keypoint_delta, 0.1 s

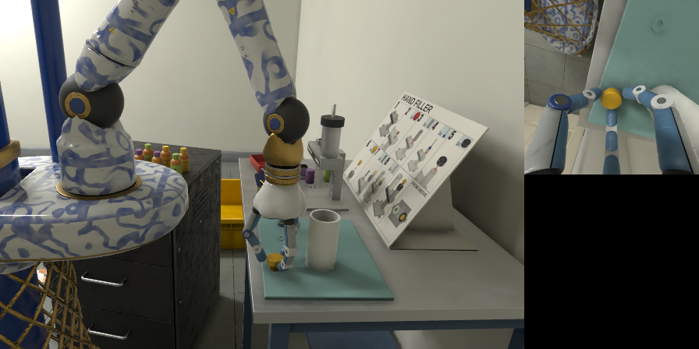R 45 399 652, 0 100 0, 99 0 -13, 36, tips 0 -25 147, 23 13 147, -23 13 147. Base. Camera 1234, 2 35 94, 100 -5 0

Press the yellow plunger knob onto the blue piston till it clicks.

R500504500510499500490499502t500507497i491495496m509495496 B500500500
